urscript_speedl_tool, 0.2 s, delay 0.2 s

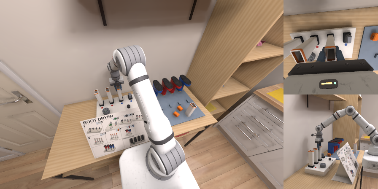R -205 595 617, 0 100 0, 96 0 29, 30. Base. Head -17 47. Camera 792, 0 73 68, 100 0 0

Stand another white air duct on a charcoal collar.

speedl(in_tool([0.000, 0.000, 0.000, 0.00, 0.00, 0.02]), a=5)
rq_move(159)
set_base([0.000, 0.000, 0.00])
set_head([0.00, 0.00])
